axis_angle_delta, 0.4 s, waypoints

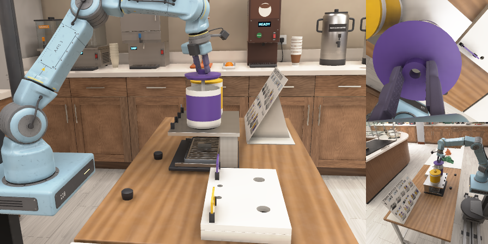R 601 198 338, 18 18 -97, 74 -67 1, 31. Base. Camera 693 -954 477, -14 95 -26, 99 14 -3

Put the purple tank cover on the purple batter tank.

position: 0.0 0.0 -3.5; rotation: -0.24 0.64 0.73 0.1; gripper: 0.1
base: 0.0 0.0 0.0
